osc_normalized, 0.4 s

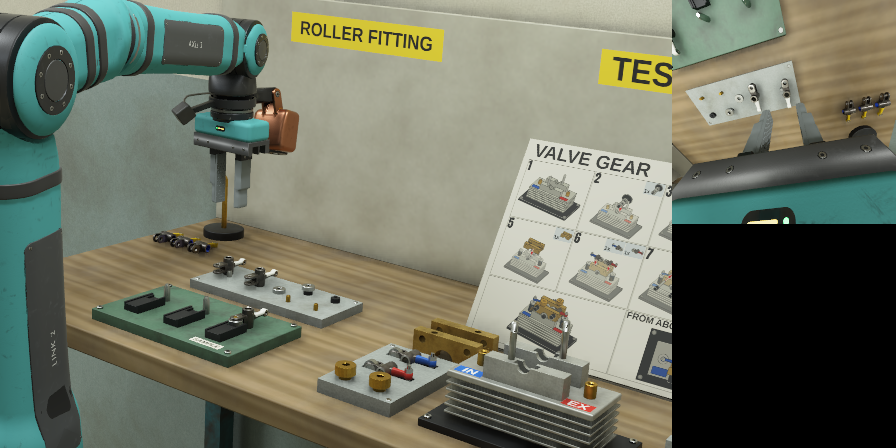R 494 245 139, 0 0 -100, -20 98 0, 34. Camera -470 -1083 551, 64 72 -26, 76 -65 6

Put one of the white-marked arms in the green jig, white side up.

[0.020, 0.011, -0.286, 0.012, -0.001, 0.032, 0.38]
